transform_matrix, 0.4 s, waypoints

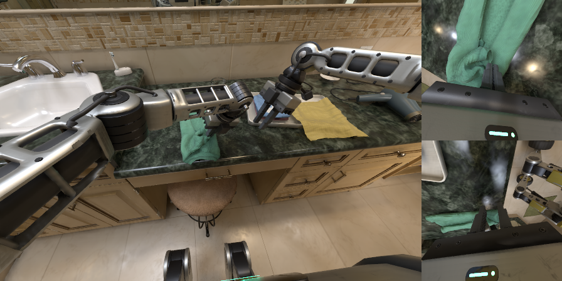R 473 -213 110, -10 39 -92, -97 -24 0, 25. L 515 -46 33, 25 36 -90, 24 -92 -31, 1. Base. Head -6 48. Camera 118 -8 434, 67 -7 -74, -10 -99 0
right matrix: 0.219 -0.971 -0.098 0.473 -0.889 -0.240 0.390 -0.213 -0.403 0.001 -0.915 0.110; gripper: 0.025
left matrix: 0.938 0.243 0.248 0.515 0.142 -0.921 0.364 -0.046 0.317 -0.306 -0.898 0.033; gripper: 0.001
base: 0.000 0.000 0.000
head: -0.104 0.836

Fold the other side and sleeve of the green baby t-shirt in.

left matrix: 0.939 0.241 0.247 0.515 0.138 -0.918 0.371 -0.048 0.316 -0.315 -0.895 0.041; gripper: 0.023
head: -0.104 0.832
